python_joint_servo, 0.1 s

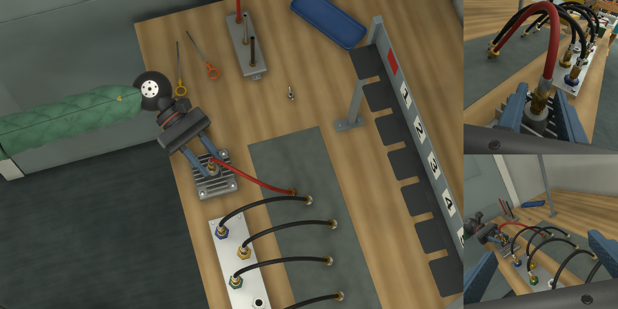R joints 2 20 -20 132 -121 55 -27, 580 3 1074, 43 87 -22, 89 -45 -3, 110. L joints -18 27 19 106 -78 69 -78, 555 424 865, 52 -81 -26, -84 -54 0, 32. Torso joints 828. Camera 580 -157 2430, 1 36 -93, 99 -12 -3
right.servo_j([0.037, 0.343, -0.352, 2.306, -2.113, 0.957, -0.476])
right.gripper.move(0.110)
left.servo_j([-0.321, 0.464, 0.332, 1.856, -1.363, 1.198, -1.370])
left.gripper.move(0.032)
torso.move(0.828)

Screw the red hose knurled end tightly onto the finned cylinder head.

right.servo_j([0.039, 0.343, -0.352, 2.304, -2.113, 0.958, -0.476])
left.servo_j([-0.389, 0.356, 0.374, 1.959, -1.525, 0.959, -1.235])
